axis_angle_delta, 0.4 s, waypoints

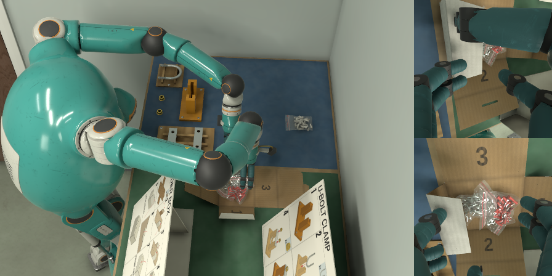R 426 -334 87, 1 0 -100, -54 -84 -1, 93, tips 0 -56 146, 12 54 147, -12 54 147. L 399 -268 116, -22 -35 -91, -49 -77 41, 40, tips 0 29 146, 12 -28 147, -12 -28 146. Base. Camera -184 -1197 1557, 30 55 -78, 88 -48 0

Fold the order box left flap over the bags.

right position: -0.1 -0.1 0.1; rotation: -0.76 0.64 0.12 0.2; gripper: 9.3; thumb: 0.0 0.1 0.0; index: 0.0 0.1 0.0; middle: 0.0 0.0 0.0
left position: -0.6 -0.9 -1.3; gripper: 4.0; thumb: 0.0 0.0 0.0; index: 0.0 0.0 0.0; middle: 0.0 0.1 0.0
base: 0.0 0.0 0.0
